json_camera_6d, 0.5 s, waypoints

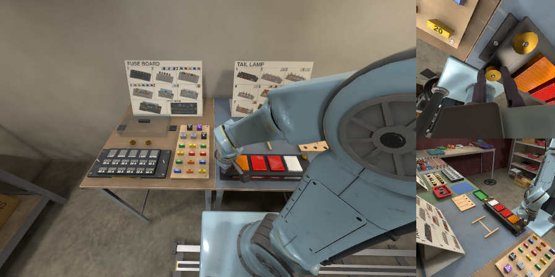R 64 122 560, 0 66 75, 69 -54 48, 24. Base. Camera 575, 0 -66 -76
{"arm": {"position": [0.064, 0.122, 0.560], "rotation": [-0.720, -0.518, 0.461, 0.694, -0.542, 0.475], "gripper": 0.024}, "base": [0.000, 0.000, 0.000]}

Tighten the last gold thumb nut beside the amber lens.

{"arm": {"position": [0.060, 0.113, 0.568], "rotation": [0.233, -0.728, 0.645, 0.972, 0.172, -0.157], "gripper": 0.014}, "base": [0.000, 0.000, 0.000]}
